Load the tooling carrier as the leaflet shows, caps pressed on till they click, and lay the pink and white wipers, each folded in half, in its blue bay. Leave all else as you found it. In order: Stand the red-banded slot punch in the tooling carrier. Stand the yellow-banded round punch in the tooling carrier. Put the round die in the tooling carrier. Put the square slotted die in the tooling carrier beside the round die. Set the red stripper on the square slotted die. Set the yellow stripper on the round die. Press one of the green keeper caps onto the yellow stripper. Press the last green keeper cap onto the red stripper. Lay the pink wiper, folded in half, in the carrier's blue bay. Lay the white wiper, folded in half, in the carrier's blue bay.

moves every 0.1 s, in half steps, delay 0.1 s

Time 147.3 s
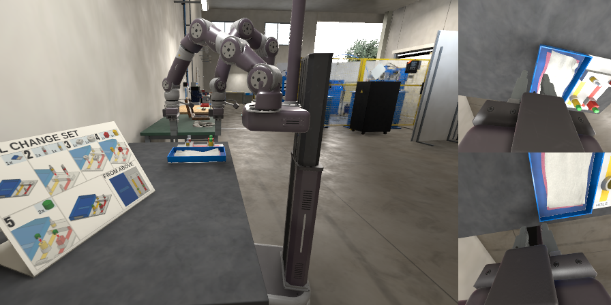C517 R489560522500600500493500600030e517440537 L436560518500600500493500600030e477452494

hold
hold
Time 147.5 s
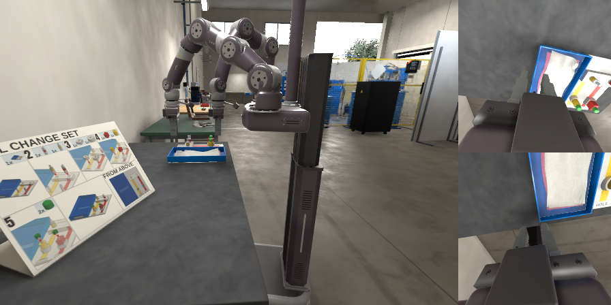C517 R489560522500600500493500600030e517441537 L436560518500600500493500600030e477452494

done
